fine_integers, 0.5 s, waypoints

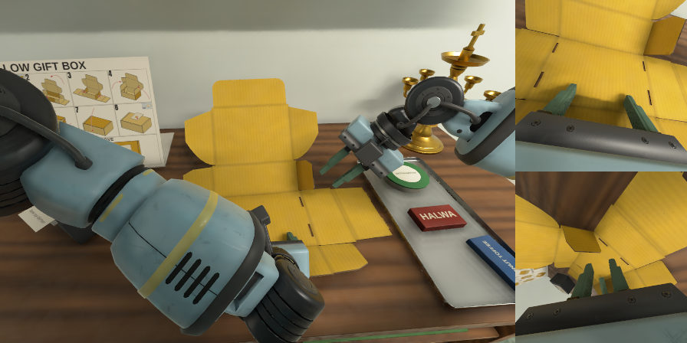R 543 -220 108, 15 53 -83, -61 -61 -51, 29. L 465 -68 18, 78 -7 -63, -9 -100 0, 86. Base. Head -8 41. Camera 217 -13 428, 74 -11 -66, -14 -99 0
54312,-21996,10774,-23971,8841,540,2882,46522,-6781,1793,27975,-1213,13403,8619,0,0,0,-1449,7220

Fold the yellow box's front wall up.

54404,-15179,9606,-23621,17453,1103,4583,39987,-7710,4644,30968,-837,4548,291,24,2,1,-1450,7222
